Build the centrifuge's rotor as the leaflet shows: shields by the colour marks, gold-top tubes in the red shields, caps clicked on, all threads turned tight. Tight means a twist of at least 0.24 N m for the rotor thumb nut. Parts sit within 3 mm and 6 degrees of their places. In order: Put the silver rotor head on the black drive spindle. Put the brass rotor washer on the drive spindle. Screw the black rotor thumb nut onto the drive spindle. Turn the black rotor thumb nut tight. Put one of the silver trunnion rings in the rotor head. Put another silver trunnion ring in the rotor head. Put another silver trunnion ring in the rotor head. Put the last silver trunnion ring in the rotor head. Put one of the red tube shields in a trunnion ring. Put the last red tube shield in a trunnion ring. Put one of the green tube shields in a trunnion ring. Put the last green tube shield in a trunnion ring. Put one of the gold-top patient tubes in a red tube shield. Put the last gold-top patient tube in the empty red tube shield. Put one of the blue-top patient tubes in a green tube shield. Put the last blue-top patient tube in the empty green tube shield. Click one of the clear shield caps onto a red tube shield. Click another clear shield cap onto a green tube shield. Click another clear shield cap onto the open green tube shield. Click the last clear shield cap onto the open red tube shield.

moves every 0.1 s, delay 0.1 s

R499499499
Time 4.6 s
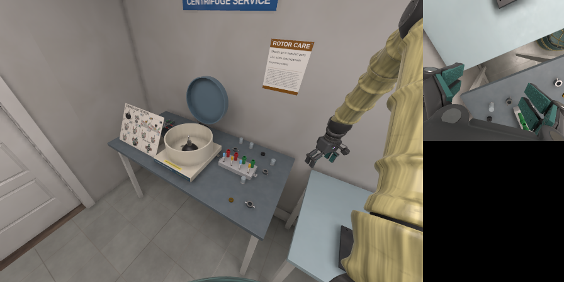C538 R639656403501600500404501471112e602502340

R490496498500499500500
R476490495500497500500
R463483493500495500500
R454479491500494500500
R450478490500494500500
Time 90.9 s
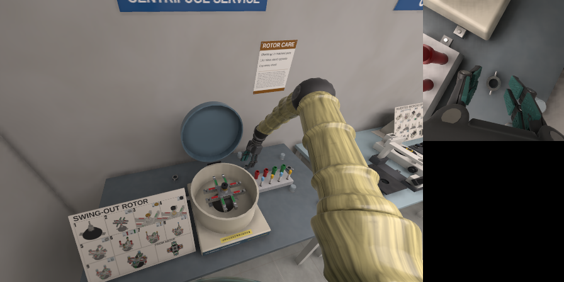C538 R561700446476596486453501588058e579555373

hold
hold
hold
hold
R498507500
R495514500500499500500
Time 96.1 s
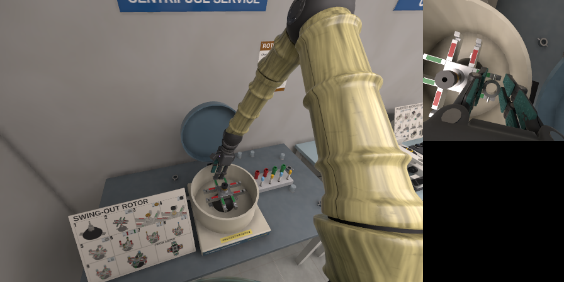C538 R509667395474596492473501596035e554504355

R501506503500501500500
R501509503
R500509501
R500506499
hold
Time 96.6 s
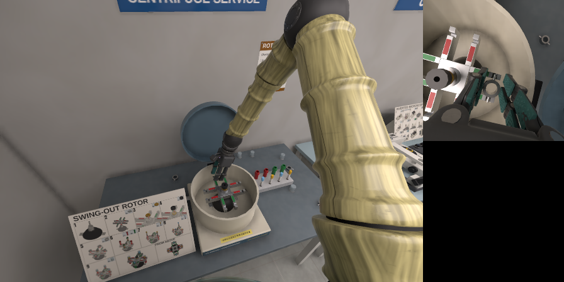C538 R510671395473596491474501596035e554507357

hold
R499499500
hold
hold
hold
R500500500
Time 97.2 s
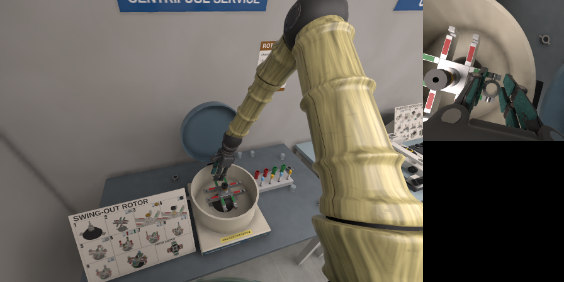C538 R510671395473596492474501596035e554507357

R499502500
R499503500
R499503500500500500517
hold
hold
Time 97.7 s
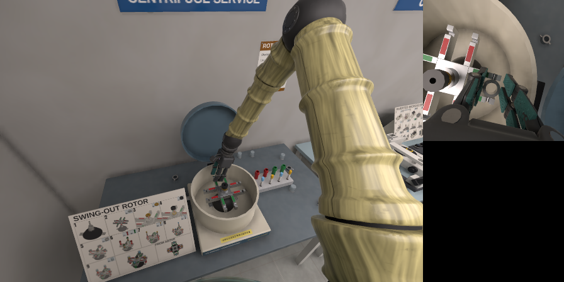C538 R509673396473596492474501596043e554508358

hold
R500498500500499500495
R504486500500497500500
R508474502501494500500
R511467503501488500500
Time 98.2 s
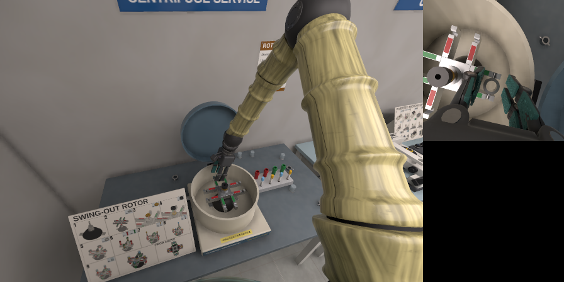C538 R510670395474596491472501596047e555507356

R514468504500484500500
R518471506499482500500
R521473508500481499500
R524475508500481499500
R525476508500481499500
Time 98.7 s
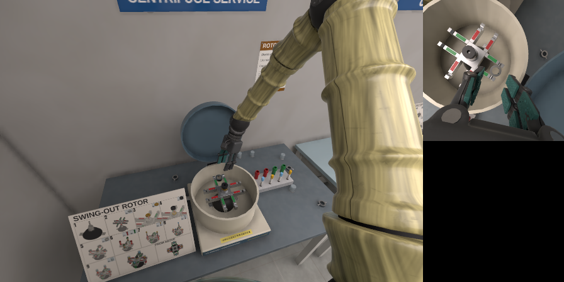C538 R519654398477596485446500584047e562497349

R527479509500481499500
R529482509500481499500
R531485510501481499500
R531486509501481499500
R532488508500482499500e523502496
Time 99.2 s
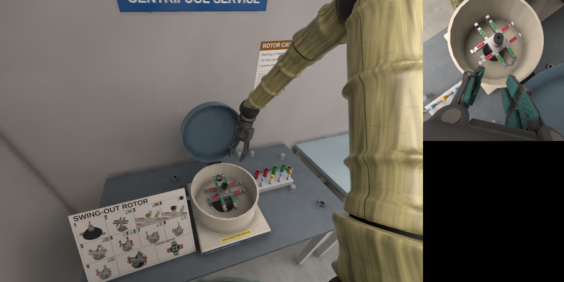C538 R536642404486597478417500556047e572494345

R533490509500482499500e524503497
R534492509501481500500
R533493509501482500500
R533495508500482499500
R534497508501481499500
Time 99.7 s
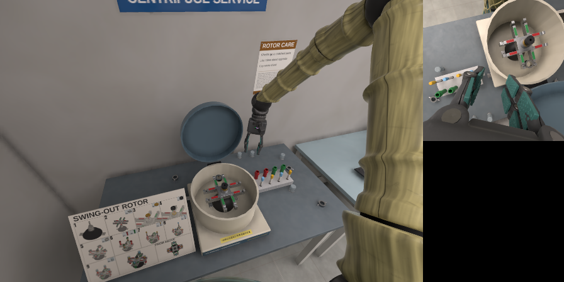C538 R554638409494597476403500525047e584496343

R534499508501481499500
R534500508501482499500
R534501509501482500500e520509499
R534503510501481500500e521511499
R534505510501481499500e519511500
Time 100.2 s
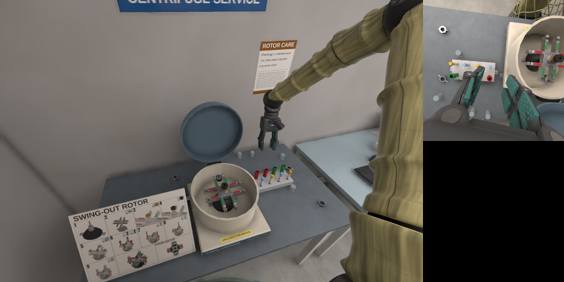C538 R573637413502597476401500489047e595499342

R533506510501482499500
R532507511501482500500
R532508512501482500500
R531509512501482499500
R531510513501481499500
